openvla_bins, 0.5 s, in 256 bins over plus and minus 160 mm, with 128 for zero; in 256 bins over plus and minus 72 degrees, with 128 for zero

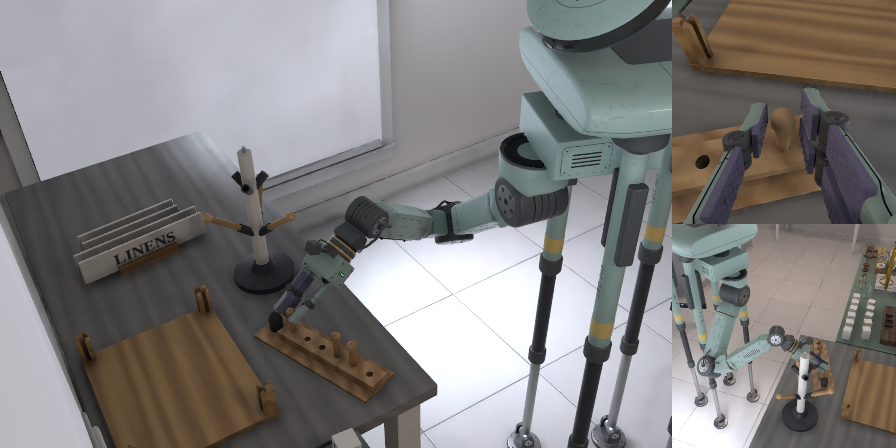R -90 176 1499, -63 77 -8, -62 -43 66, 27. Base. Camera 1101, -7 -80 -59

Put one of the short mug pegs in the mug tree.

128 129 129 128 128 128 30 128 128 128
